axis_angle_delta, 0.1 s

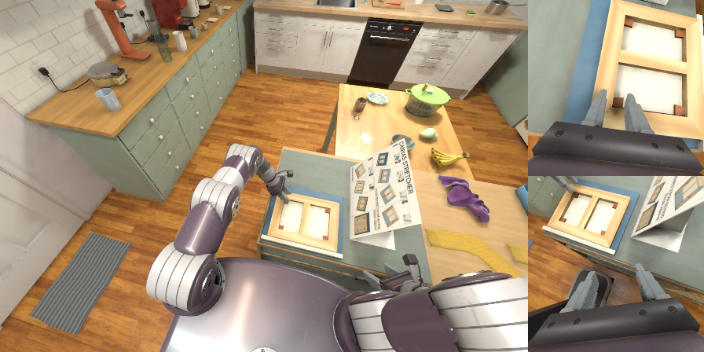R 238 -303 214, 50 27 -82, 49 -87 1, 66. L 536 28 71, -2 -57 -82, -100 3 0, 34. Base. Camera 14 16 934, 57 14 -81, 23 -97 0

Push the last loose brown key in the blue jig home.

right position: 0.0 0.0 0.0
left position: -1.0 -0.4 -0.6; rotation: 0.12 0.11 0.99 0.5; gripper: 0.0
base: 0.0 0.0 0.0
